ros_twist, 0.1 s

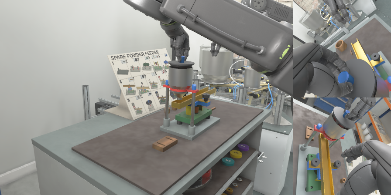R 425 -207 290, 0 0 -100, 56 83 0, 81, tips 13 -11 103, 20 89 104, 5 89 105, -9 34 55, -18 33 50. L 493 -6 287, 1 -6 -100, -19 98 -6, 12, tips 13 -28 104, 20 -53 105, 4 -52 104, -8 -36 47, -18 -35 42. Base. Camera 29 688 397, 64 -71 -29, -75 -67 0

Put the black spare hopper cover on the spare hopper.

right_twist: {linear: {x: 0.000, y: 0.000, z: 0.000}, angular: {x: 0.00, y: 0.00, z: 0.00}}
right_gripper: {position: 0.081}
right_thumb: {thumb_x: 0.000, thumb_y: 0.000, thumb_z: 0.000}
right_index: {index_x: 0.000, index_y: 0.000, index_z: 0.000}
right_middle: {middle_x: 0.000, middle_y: 0.000, middle_z: 0.000}
right_ring: {ring_x: 0.000, ring_y: 0.000, ring_z: 0.000}
right_little: {little_x: 0.000, little_y: 0.000, little_z: 0.000}
left_twist: {linear: {x: -0.001, y: -0.001, z: -0.010}, angular: {x: -0.04, y: 0.08, z: 0.00}}
left_gripper: {position: 0.000}
left_thumb: {thumb_x: 0.000, thumb_y: 0.000, thumb_z: 0.000}
left_index: {index_x: 0.000, index_y: 0.000, index_z: 0.000}
left_middle: {middle_x: 0.000, middle_y: 0.000, middle_z: 0.000}
left_ring: {ring_x: 0.000, ring_y: 0.000, ring_z: 0.000}
left_little: {little_x: 0.000, little_y: 0.000, little_z: 0.000}
cmd_vel: {linear: {x: 0.000, y: 0.000}, angular: {z: 0.00}}
